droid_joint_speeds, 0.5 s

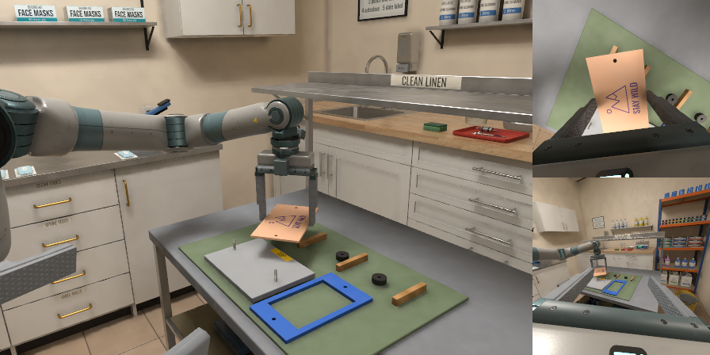R joints -5 41 42 142 -71 65 -8, 419 -284 310, 58 81 -7, 79 -58 -21, 128. L joints 67 53 -59 96 -103 103 105, 618 385 84, 0 0 -100, 92 -40 0, 115. Torso joints 694. Base. Camera 514 -543 479, 6 95 -30, 100 -7 -4

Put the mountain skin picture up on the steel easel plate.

[0.00, 0.00, 0.00, 0.00, 0.00, 0.00, 0.00, 0.00, 0.02, 0.00, -0.09, 0.30, 0.07, -0.01, -1.29, 0.18, 0.000, 0.000, 0.000, 0.000]
